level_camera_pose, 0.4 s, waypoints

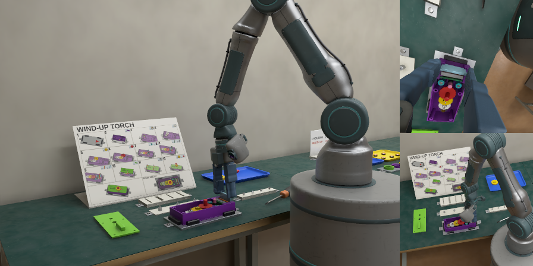R 88 378 1216, 8 99 -10, 53 -13 -84, 52. Base. Camera 1245, 0 15 99, 100 2 0
R522594554508599490553487416052 B500500500

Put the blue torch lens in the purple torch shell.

R522596554508599490553487416048
